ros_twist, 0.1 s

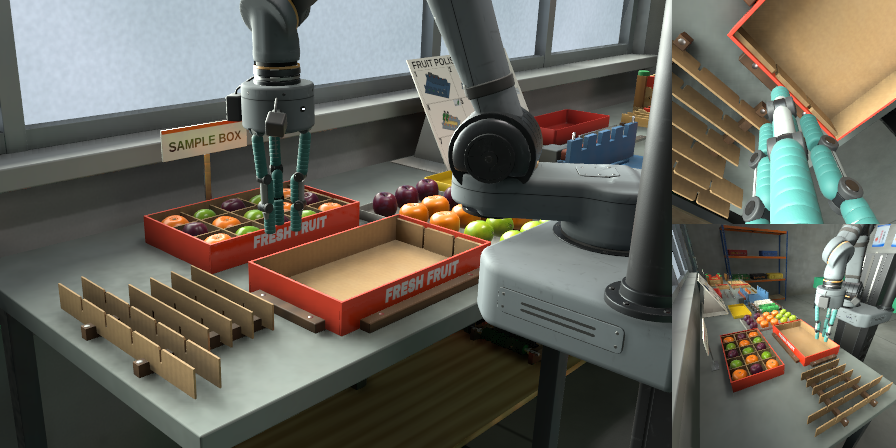R 457 217 138, -1 -1 -100, 0 -100 1, 28. Base. Camera -339 911 497, 66 -67 -33, -71 -71 1

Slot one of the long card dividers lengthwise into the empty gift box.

twist: {linear: {x: 0.033, y: 0.230, z: -0.015}, angular: {x: 0.00, y: 0.00, z: 0.00}}
gripper: {position: 0.028}
cmd_vel: {linear: {x: 0.000, y: 0.000}, angular: {z: 0.00}}
